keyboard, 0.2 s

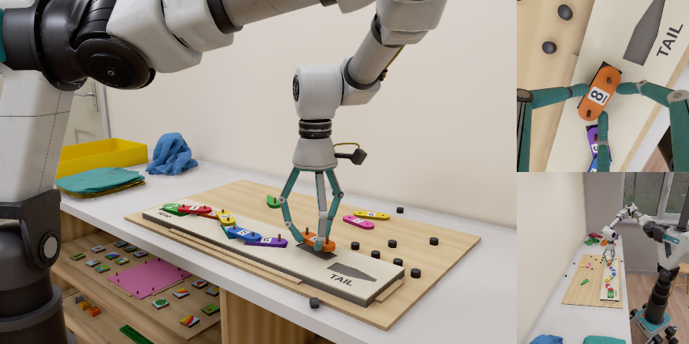R 99 355 803, 0 100 0, -80 0 -60, 41, tips 0 -27 199, 23 13 199, -23 14 199. Base. Camera 409, -1 26 96, 100 2 0

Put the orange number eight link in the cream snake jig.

> f6 x15
